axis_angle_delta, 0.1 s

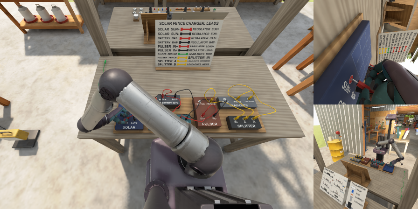R 297 319 914, -13 -77 -62, 99 -16 -2, 0, tips 17 36 106, 18 57 107, 7 45 63, -10 43 56, -22 41 51. Base. Head 0 62. Camera 5 156 1643, 47 0 -88, 0 -100 0

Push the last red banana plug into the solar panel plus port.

position: -0.3 0.4 -0.1; rotation: -0.32 0.90 0.28 0.2; gripper: 0.0; thumb: 0.4 2.1 -1.4; index: 0.5 -2.1 -1.6; middle: 0.0 0.0 0.0; ring: 0.0 -0.1 0.1; little: 0.0 0.0 0.0
base: 0.0 0.0 0.0
